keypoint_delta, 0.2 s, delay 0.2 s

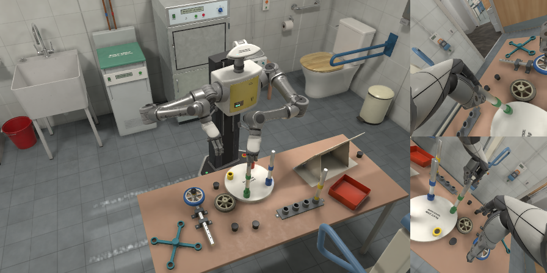R 15 1159 1241, 0 100 0, 50 0 -87, 104, tips 9 -10 133, 25 112 135, 7 113 135, -11 113 131. L 192 1178 1131, -1 100 -5, 18 5 98, 8, tips 16 -33 134, 17 -66 135, 7 -49 68, -11 -47 60. Base. Camera 2207, -2 66 75, 100 3 0

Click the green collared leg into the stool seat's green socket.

R500500500500500500500500500 L499529499498499493501500508t504461482i507538480m500500500r500501500
